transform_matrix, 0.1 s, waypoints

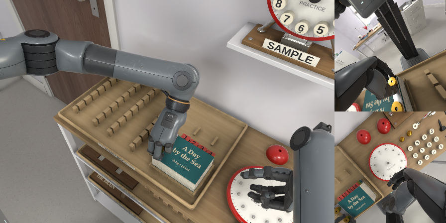R 534 -315 168, -28 81 -52, 16 -50 -85, 45, tips 17 16 123, 26 78 125, 6 78 124, -13 40 66. L 493 -62 99, 0 0 -100, 96 29 0, 23, tips 18 -27 123, 25 -68 125, 6 -66 124, -13 -42 56. Base. Camera 193 -340 727, 50 43 -75, 67 -74 2
right matrix: 0.948 0.161 -0.276 0.534 0.319 -0.497 0.807 -0.315 -0.008 -0.853 -0.522 0.168; gripper: 0.045; thumb: 0.017 0.016 0.123; index: 0.026 0.078 0.125; middle: 0.006 0.078 0.124; ring: -0.013 0.040 0.066
left matrix: -0.288 0.958 -0.002 0.493 0.958 0.288 0.005 -0.062 0.005 -0.001 -1.000 0.099; gripper: 0.023; thumb: 0.018 -0.027 0.123; index: 0.025 -0.068 0.125; middle: 0.006 -0.066 0.124; ring: -0.013 -0.042 0.056
base: 0.000 0.000 0.000

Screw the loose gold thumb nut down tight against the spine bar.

right matrix: 0.948 0.161 -0.276 0.533 0.319 -0.497 0.807 -0.314 -0.008 -0.853 -0.523 0.168; ring: -0.013 0.040 0.067
left matrix: -0.637 0.771 -0.003 0.493 0.770 0.637 0.005 -0.061 0.006 0.000 -1.000 0.099; gripper: 0.032; thumb: 0.017 -0.023 0.123; index: 0.026 -0.072 0.125; middle: 0.006 -0.072 0.125; ring: -0.013 -0.041 0.064
